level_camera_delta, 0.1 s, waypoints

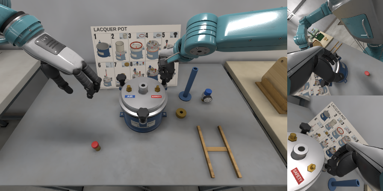R 82 331 380, 0 100 0, -29 0 96, 28, tips 15 23 124, 22 67 126, 4 66 125. L -163 247 222, 0 100 0, -98 0 17, 43, tips 16 -18 124, 22 -76 125, 4 -76 125. Base. Head 0 50. Camera 1280, 0 77 64, 100 0 0

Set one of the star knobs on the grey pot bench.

R500498500499439500486t502519495i499484495m500494498 L500500499500500500501t501501499m500500500 B500500500 E500505
